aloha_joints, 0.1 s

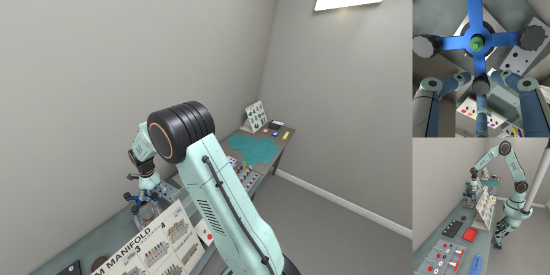R joints 0 28 100 0 47 82, 500 0 209, 0 0 -100, 13 -99 0, 39, tips 0 -27 146, 24 13 147, -24 14 147. Torso joints 309. Base. Camera 29 143 804, 57 -63 -53, -74 -67 0
[0.001, 0.485, 1.754, 0.003, 0.813, 1.439, 0.28, 0.000, -0.027, 0.146, 0.024, 0.013, 0.147, -0.024, 0.014, 0.147, 0.309, 0.000, 0.000, 0.000]

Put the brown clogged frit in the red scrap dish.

[0.001, 0.480, 1.752, 0.003, 0.819, 1.438, 0.27, 0.000, -0.027, 0.146, 0.024, 0.014, 0.147, -0.024, 0.014, 0.146, 0.309, 0.000, 0.000, 0.000]
